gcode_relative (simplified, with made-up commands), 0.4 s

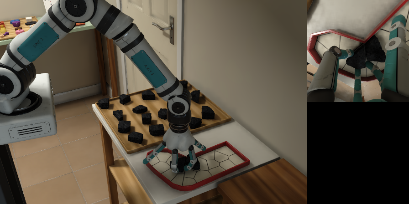R 544 -221 30, 0 0 -100, 1 -100 0, 44, tips 0 -31 146, 108 -36 134, 17 24 147, -18 24 146, -109 -36 133. Base. Camera 217 -1089 849, 23 82 -52, 96 -29 -3

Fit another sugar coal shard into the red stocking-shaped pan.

G91 G1 X0.7 Y0.7 Z-2.2 A0.0 B0.0 C0.0 S45.3
M100 (thumb) 0.0 -2.7 0.3
M100 (middle) 0.9 1.9 0.3
M100 (ring) -1.6 1.3 0.2
